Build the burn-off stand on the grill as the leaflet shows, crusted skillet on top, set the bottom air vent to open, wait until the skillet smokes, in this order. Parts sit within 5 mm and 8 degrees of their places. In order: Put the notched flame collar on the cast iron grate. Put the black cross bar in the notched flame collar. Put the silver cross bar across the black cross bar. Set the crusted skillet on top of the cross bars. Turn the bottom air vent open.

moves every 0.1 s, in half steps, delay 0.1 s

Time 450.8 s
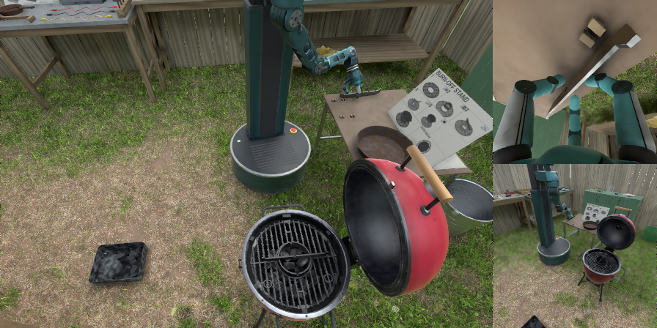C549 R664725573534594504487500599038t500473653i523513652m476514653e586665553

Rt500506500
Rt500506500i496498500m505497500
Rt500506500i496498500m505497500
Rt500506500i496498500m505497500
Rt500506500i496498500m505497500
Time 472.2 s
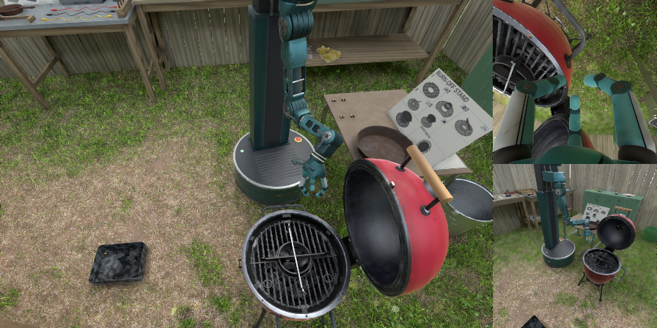C549 R570725402506594467595506532036t500474653i523513653m478513652e556680486

R583486564503472499500
R580484568504472498500
R578482568502472497500
R577480570502472497500
R575478574504472498500
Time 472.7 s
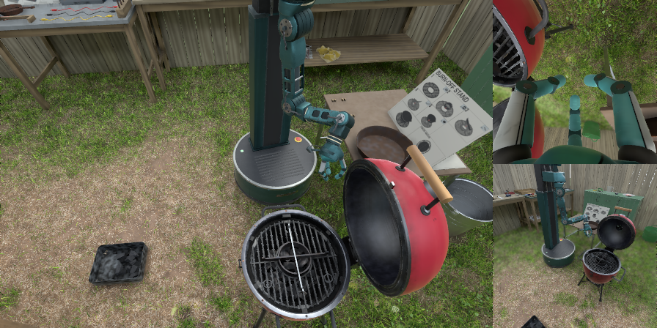C549 R592720421514594470583505555036t500474653i523513653m478513652e555681495

R572478574502472497500
R568478577501472498500
R567478578500472500500
R566478580497470501500
R562478582495470501500
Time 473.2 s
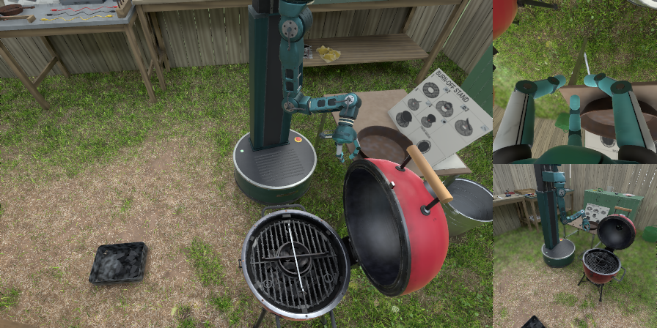C549 R612714442521594475566505575036t500474653i523513653m478513652e555682499

R557480579491468504500
R555482576485468505500
R549488570482470506500
R540492564482472506500
R534494556480472506500
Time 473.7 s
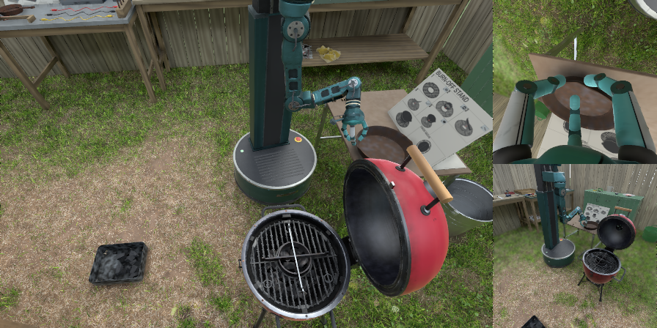C549 R628709465525591468539521590036t500474653i523513653m478513652e557681503

R531496549477472507500
R527498547477474507500
R525500543477476507500
R524502541475476506500
R523502540474476508500
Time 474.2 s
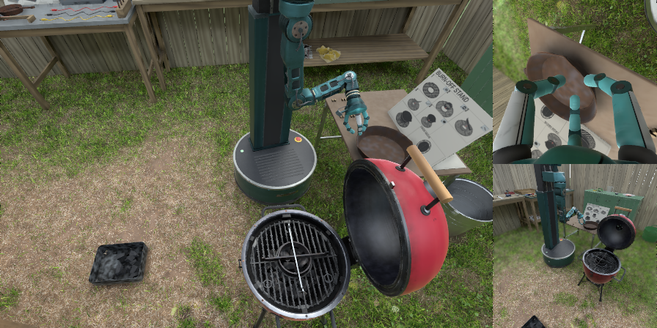C549 R635708476527585455517542589036t500474653i523513653m478513652e558681505

R522504537474476508500
R519506535474478508500
R517506534473480509500
R518506532473480509500
R516506531473480509500
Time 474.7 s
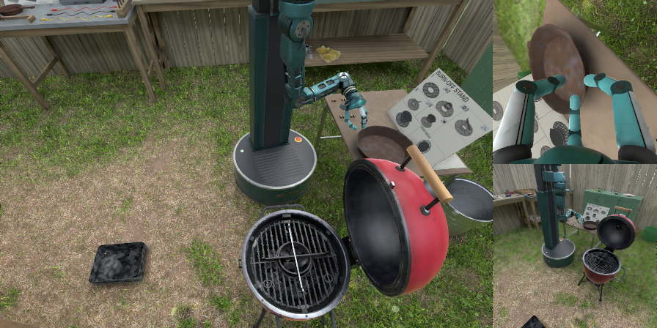C549 R641709486532572439492566575036t500474653i523513653m478513652e560681508

R515508530473480509500
R514508527473482509500
R514506523476486509500
R512506519480488506500
R508506514485490505500
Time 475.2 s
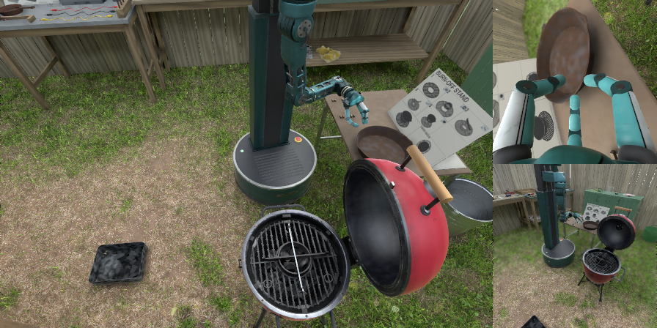C549 R644710493536560429477580556036t500474653i523513653m478513652e562680511

R502504508492494505500
hold
R500500500500500500500
hold
R501502498
R507510500
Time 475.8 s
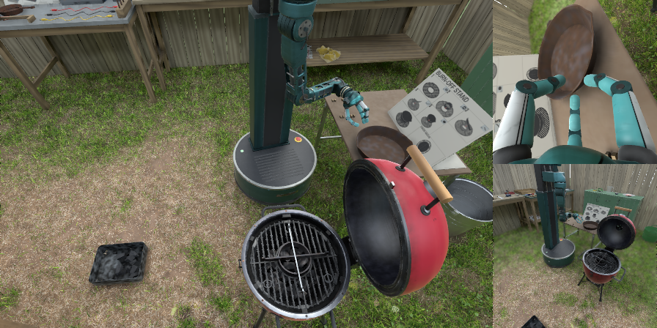C549 R645711494537557427473582551036t500474653i523513653m478513652e563680512

R514522499500498500500
R517534492
R514544485
R510546483
R509542485
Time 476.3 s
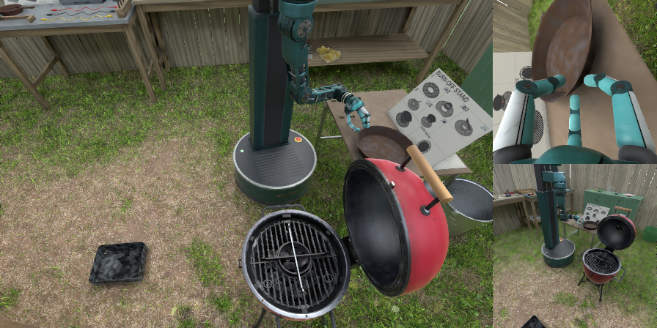C549 R648720492538557427473582550036t500474653i523513653m478513652e566679513

R507532488
R503522490
R503512495
hold
hold
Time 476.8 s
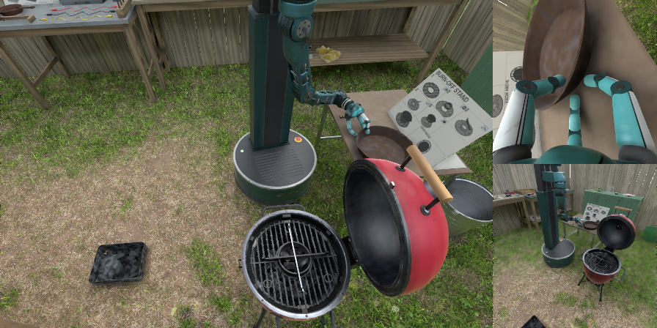C549 R650726489538557427473582550035t500474653i522513652m478513652e570678514

R500504500t500503500i498499500m501499501
R500506500t500505500i496498500m503498500
R499508497t500505500i496498500m503498500
R499508497t500505500i496498500m504498500
R499508497t500505500i497498501m503498501
R499510497t500505500i497498501m503499501
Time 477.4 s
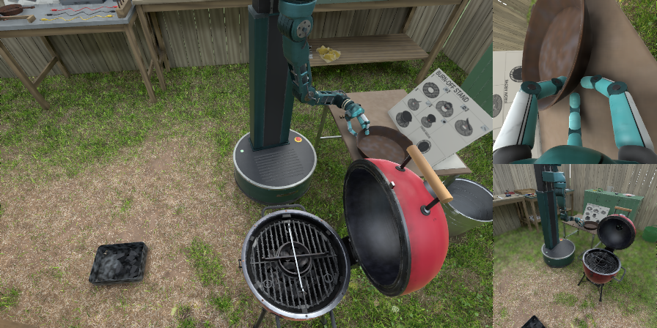C549 R650727489538557427473582550023t500480653i517510652m483510652e570678514

R499510497t500500499i497498501m503498501
R498510499i497498501m503498501
R498510499i497498501m503498501
Ri497498501m503498501
Ri497498501m503498501
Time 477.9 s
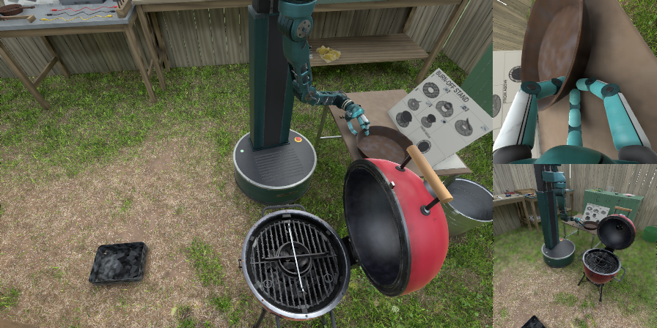C549 R651727489539557427474582550012t500480652i510506652m490506652e571678514

Rt500499500i496498500m503498500
Ri496497500m504498500
R496506495m504498500
Rt500504498i494497496m505497497
Rt500514494i483490488m516491489
Rt500522489i474485478m525485479
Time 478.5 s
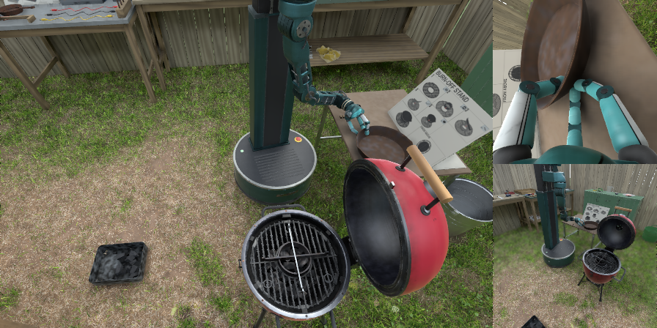C549 R651728489539557428473582551007t500479652i506503653m493504652e571678514

Rt500523488i472484475m527484476
hold
hold
R497490498493500496500m526485478
R497474498488500493500
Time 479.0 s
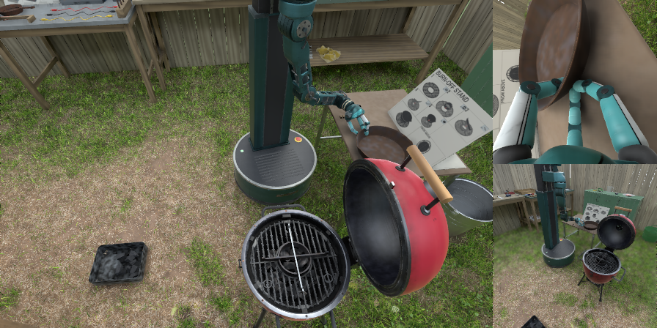C549 R650728489538558428473581551004t500481651i505503651m495503651e570678514

R497452501486500492500
R501434503485500491500t500523488
R498430503t500525487i473484477
R495422504
R495434504
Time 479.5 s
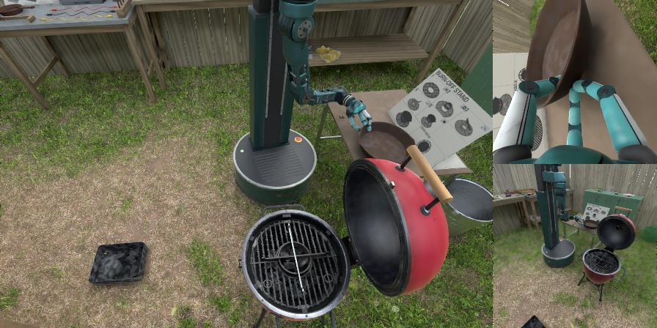C549 R650719489539556427473583549007t500477653i505503651m495503650e566680512

R499452502
R500472500
hold
R497486501
hold
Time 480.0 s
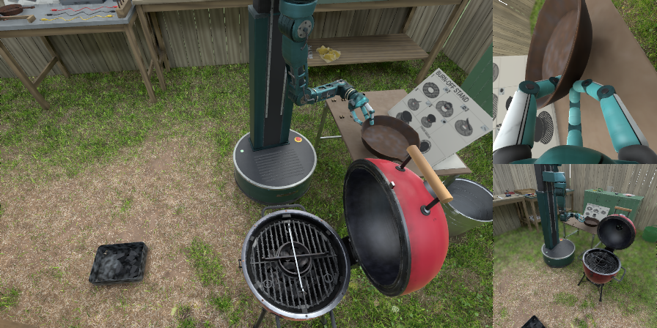C549 R650710489538557427473582550007t500477653i505503651m495503650e564680511

R494488499
R480490490485504491500
R462492482485508491500
R442494472484510492500
R429498463484510492500
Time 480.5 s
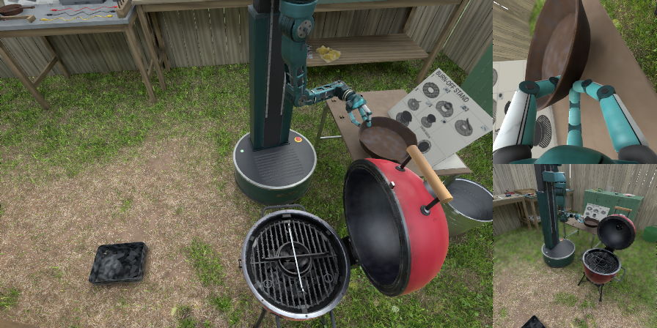C549 R645711487536557426475582551007t500477653i505503651m494503650e562681510

R417502459
R415502460
R413502461484498492500
R412502463484494492500
R410504464484494492500
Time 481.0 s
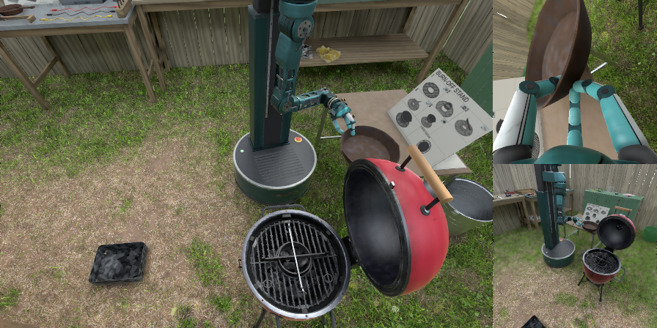C549 R620716475536557426475582551007t500477653i505503651m494503650e537681498

R411506465484494492500
R410506466
R410506466
R416508465484510492500
R420508463483522494500
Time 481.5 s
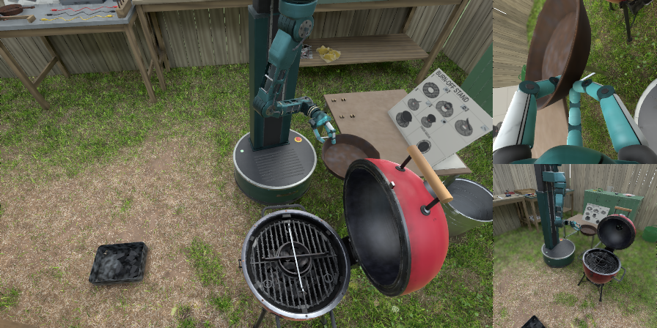C549 R598720467538557427474582550007t500477653i505503651m494503650e521676487

R432504466483530494500
R449502469483536494500
R463498473483538494500
R471496475482538496500
R475494475483538497500
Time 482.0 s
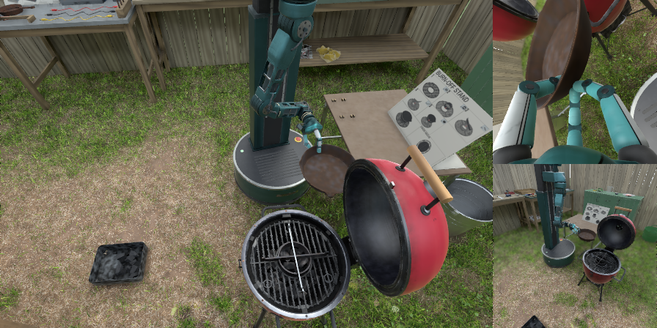C549 R582724457511556418491583555007t500477653i505503651m494503650e519676491

R478494475482538498500
R480492471482538498500
R481492470481538500500
R483492471483536501500
R482490468483536501500
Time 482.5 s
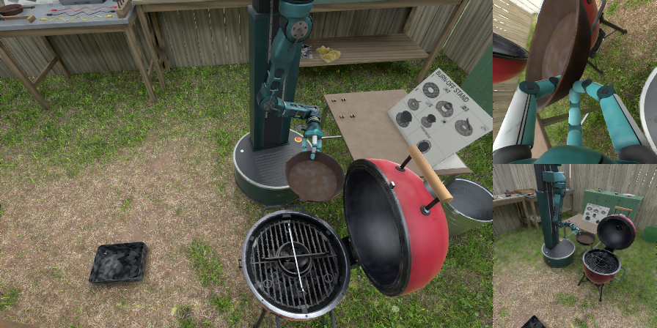C549 R576725450484556418508583555007t500477653i505503651m494503650e525679500

R481490462482538503500
R480488455482538506500
R477488446482536506500
R471486436482534506500
R465484427484528507500
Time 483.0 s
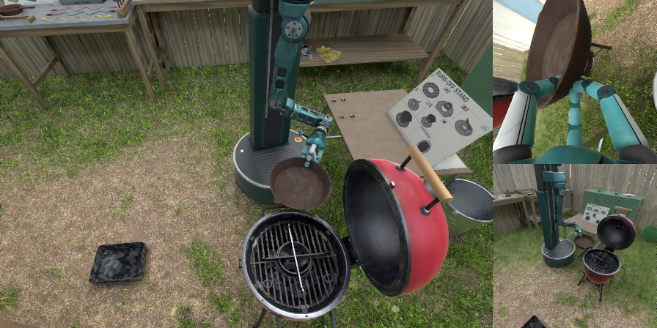C549 R568726437458556428526583549007t500477653i505503651m494503650e538681506

R460484419483520508500
R457484417483506508500
R457480417483494508500
R455478421483482508500
R455478424485472509500
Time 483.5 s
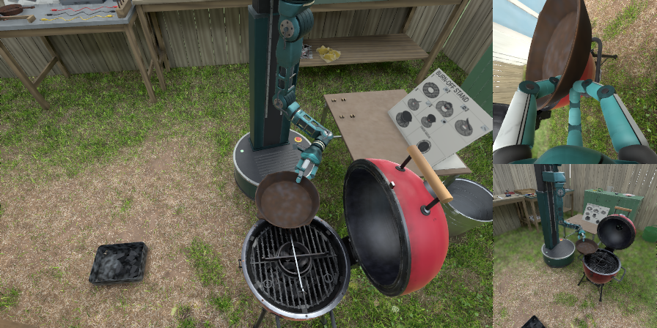C549 R556725415452556432530583547007t500477653i505503651m494503650e546682506

R458478435485468509500
R462478447483470508500
R473478460483476508500
R481478474483482508500
R488478486
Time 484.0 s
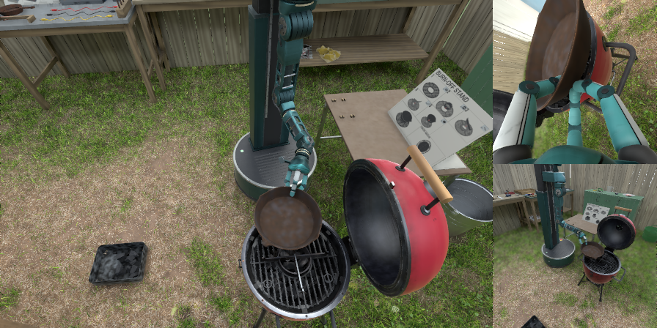C549 R546725399472556422517583553007t500477653i505503651m494503650e545681512

R495478492482498506500
hold
hold
R499480502480504506500
R499482502476504509500
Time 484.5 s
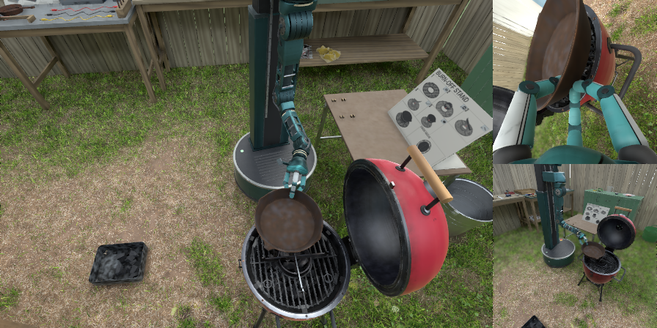C549 R545724398475555420515583553007t500477653i505503651m494503650e546681512

R499482502476502509500 B504500500
B516500500
R499484502481502505500 B532500500
B545500500
B551500499
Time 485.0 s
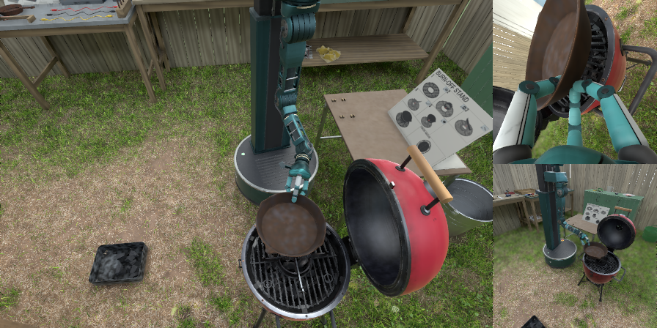C549 R548724389473550418514587548007t500477653i505503651m494503650e547682505

B549500499
B540500500
B525500500
R498480508482502506500
hold
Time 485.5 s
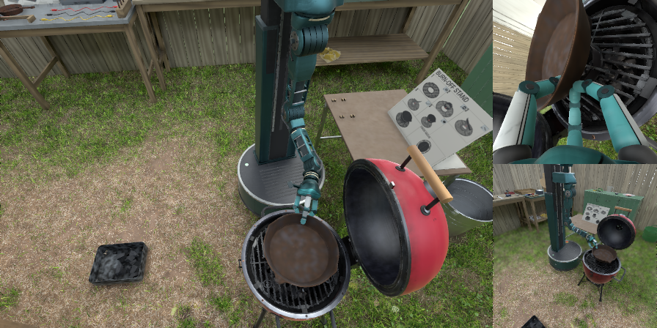C549 R552724368473551418514586549007t500477653i505503651m494503650e553682482

hold
hold
hold
R499486502
hold
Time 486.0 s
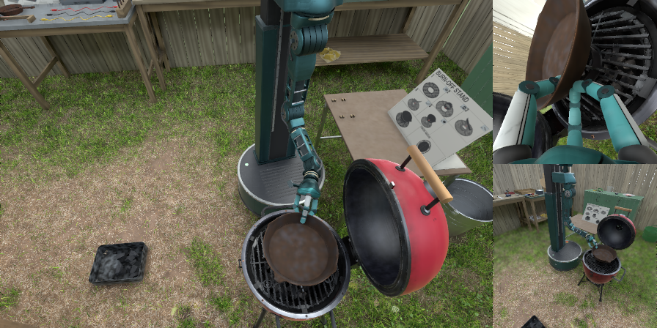C549 R552724368473550418513586548007t500477653i505503651m494503650e553682482

hold
hold
R500502504
R499514506482502506500
R498520508
